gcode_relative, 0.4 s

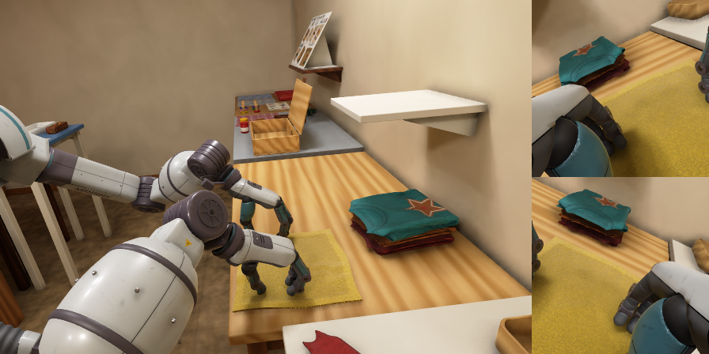R 784 -77 24, 5 17 -98, 100 -1 5, 41, tips 21 28 153, 30 89 154, 6 89 154. L 783 95 23, 6 -18 -98, -100 1 -6, 41, tips 23 -28 153, 30 -89 154, 6 -89 154. Base. Camera 753 -588 493, 5 92 -40, 99 -9 -7

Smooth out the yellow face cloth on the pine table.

T1 G91 G1 X-12.4 Y16.4 Z0.2 A0.0 B0.0 C0.0 S42.9
T1 M100 (thumb) 0.9 -0.3 -0.1
T2 G91 G1 X-13.0 Y16.6 Z-0.7 A0.0 B0.4 C0.0 S39.1
T2 M100 (thumb) 0.2 -5.6 -0.3
T2 M100 (index) 0.0 2.1 0.0
T2 M100 (middle) 0.1 0.0 1.0
